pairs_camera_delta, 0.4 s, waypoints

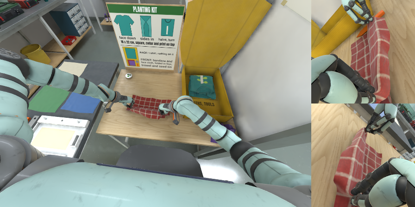R 44 61 667, -2 49 87, -86 -45 24, 0, tips 13 34 105, 19 43 106, 3 43 105. L -162 19 688, 3 49 87, -96 26 -11, 0, tips 12 -32 105, 18 -42 105, 4 -41 105. Base. Head 7 55. Camera 1442, -1 -53 -85

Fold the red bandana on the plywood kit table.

R: position x=-7 y=+28 z=-19 rotation rx=-0.9 ry=+1.2 rz=+2.9 thumb thumb_x=+1 thumb_y=+12 thumb_z=-4 index index_x=-2 index_y=-9 index_z=-4 middle middle_x=+0 middle_y=-3 middle_z=-1 | L: position x=-9 y=+28 z=-21 rotation rx=-1.4 ry=-1.6 rz=-3.2 thumb thumb_x=+2 thumb_y=-12 thumb_z=-4 index index_x=-1 index_y=+8 index_z=-3 middle middle_x=+0 middle_y=+3 middle_z=-2 | base forward=+0 left=+0 turn_left=+0.0
